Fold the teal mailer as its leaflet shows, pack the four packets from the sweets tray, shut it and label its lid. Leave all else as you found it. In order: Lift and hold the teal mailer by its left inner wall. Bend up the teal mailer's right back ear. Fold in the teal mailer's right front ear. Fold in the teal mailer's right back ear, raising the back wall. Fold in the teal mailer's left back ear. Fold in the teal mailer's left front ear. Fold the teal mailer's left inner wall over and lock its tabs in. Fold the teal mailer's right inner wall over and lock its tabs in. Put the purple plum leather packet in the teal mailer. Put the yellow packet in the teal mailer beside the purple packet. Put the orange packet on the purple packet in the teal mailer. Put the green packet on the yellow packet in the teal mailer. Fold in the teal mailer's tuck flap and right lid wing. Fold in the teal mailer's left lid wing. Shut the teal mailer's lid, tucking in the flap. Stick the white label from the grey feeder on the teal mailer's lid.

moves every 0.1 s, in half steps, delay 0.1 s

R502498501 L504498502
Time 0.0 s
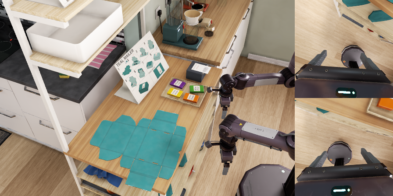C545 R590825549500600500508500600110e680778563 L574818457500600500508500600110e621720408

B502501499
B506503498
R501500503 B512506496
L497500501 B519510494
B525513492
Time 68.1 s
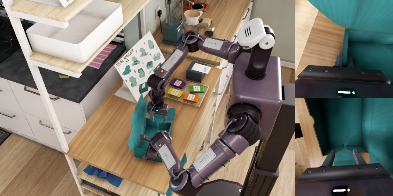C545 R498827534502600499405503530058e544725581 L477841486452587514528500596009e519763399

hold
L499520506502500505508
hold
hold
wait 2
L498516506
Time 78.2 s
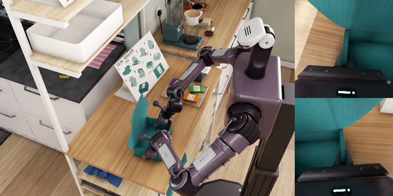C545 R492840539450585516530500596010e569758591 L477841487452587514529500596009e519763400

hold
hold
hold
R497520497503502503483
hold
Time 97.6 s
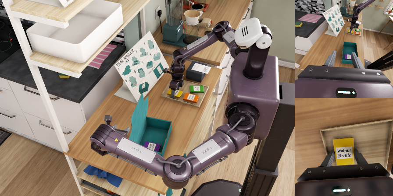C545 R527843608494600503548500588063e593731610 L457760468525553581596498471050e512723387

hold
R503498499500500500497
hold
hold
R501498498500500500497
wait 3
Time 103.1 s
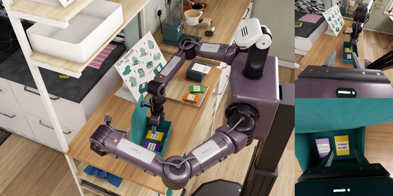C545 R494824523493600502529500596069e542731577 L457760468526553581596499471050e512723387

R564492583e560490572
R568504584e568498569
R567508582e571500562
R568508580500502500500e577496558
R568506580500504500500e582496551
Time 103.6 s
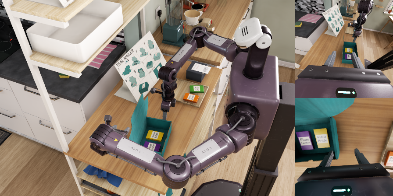C545 R511821544493600502530500596069e560728597 L457760468526553581596499471050e511723387

R565506581500504500500e587492546
R567508582500504500500
R567506582500504500500
R567506582501504498500
R567508582501504498500
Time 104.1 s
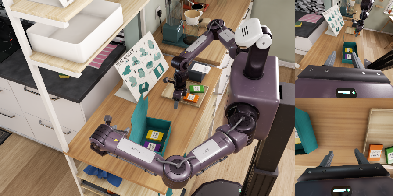C545 R529823567493600502533500594069e586726610 L457760468526553581596499471050e511723387

R565508581500506500500
R566506579500506500500
R568506580500504500500
R566506579500504500500
R543502551
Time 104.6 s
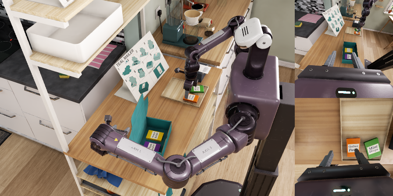C545 R547825589494600502537500593069e614724611 L457760468526553581596499471050e511723387

R516500518
hold
hold
hold
hold
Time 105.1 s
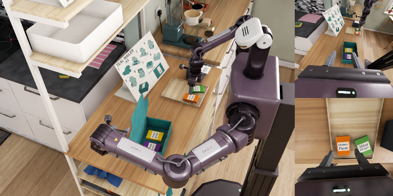C545 R552826596494600502538500592069e622724610 L457760468526553581596498471050e511723387

hold
R503498497
R502500496
hold
hold
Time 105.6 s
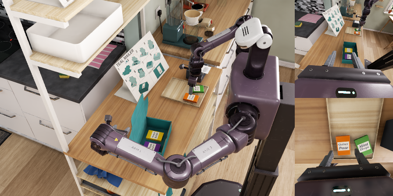C545 R552826596493600502538500592069e622724610 L457760468526553581596499471050e511723387

R501498498
R502510496
R501552494502502501500
R501582494
R502576496
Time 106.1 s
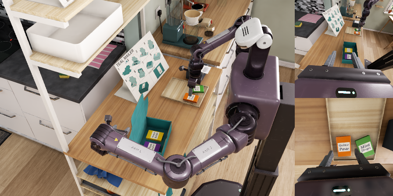C545 R552831595493600503539500592069e619724611 L457760468526553581596499471050e511723387

R501554498
R503524499
R503504499
hold
hold
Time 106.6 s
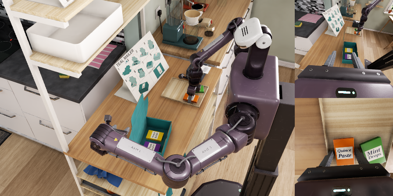C545 R552843595493600503539500592069e613727611 L457760468526553581596499471050e511723387

R503498499500500500497
hold
hold
hold
R503498499500500500497
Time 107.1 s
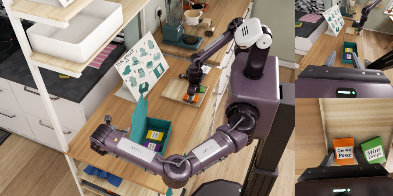C545 R552843595493600503539500592066e613727611 L457760468526553581596499471050e511723387

hold
R500500500500500500497
hold
R501498498500500500497
R503498499
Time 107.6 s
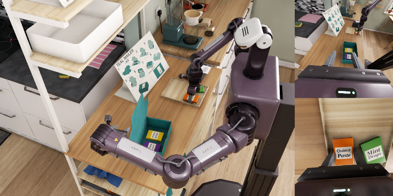C545 R552843595494600503539500592060e613728611 L457760468526553581596499471050e511723387

R503498499500500500497
hold
hold
R501498498500500500497
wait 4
R503452499
R502406496
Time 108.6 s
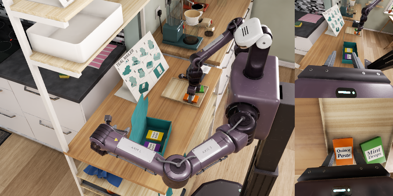C545 R552843595494600503539500592058e612728611 L457760468526553581596499471050e511723387

R492392483499498502500
R480404465500496500500
R460436441500496500500e448496510
R443470421500496500500
R435488413501496498500
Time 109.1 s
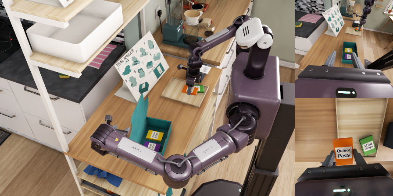C545 R547820587493600502537501593058e615724611 L457759468526553581596499471050e511723387

R438496407501496498500
R440496406500496500500
R442496407499496502500e384504476
R442496407499496502500
R440496408500494500500
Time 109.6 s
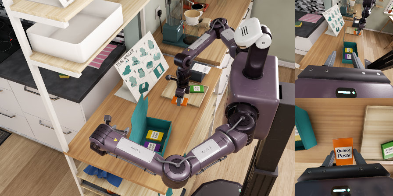C545 R529819563494600503534500594058e584725609 L457760468526553581596499471050e511723387

R439498410
R439498410499496502500
R441496411499496502500e410502432
R441496409
R441496409
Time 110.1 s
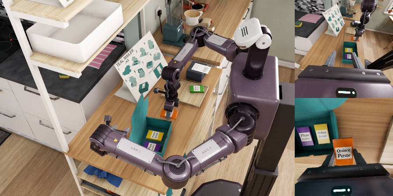C545 R512818538494600502530500595058e556728594 L457760468526553581596498471050e511723387

R441496411
R440496413
R441500411e447502407
R443514414e454506401
R449534426
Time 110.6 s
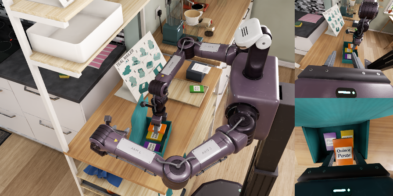C545 R495818512494600502530500595058e538729570 L457760468526553581596499471050e512723387

R468566453
R487586479
R499578497
R502552505
R504524506
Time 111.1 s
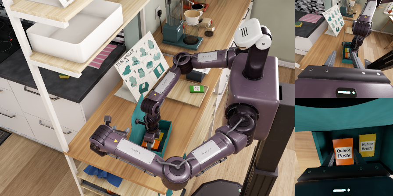C545 R486835500494600502530500596058e533738553 L456760468526553581596499471050e512723387

R506506502
hold
hold
hold
hold
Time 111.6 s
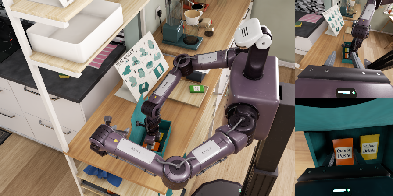C545 R486839500493600502530500596058e534740552 L457760468526553581596499471050e512723387

R503498503
R502498505
hold
hold
hold
R504498502500500500510
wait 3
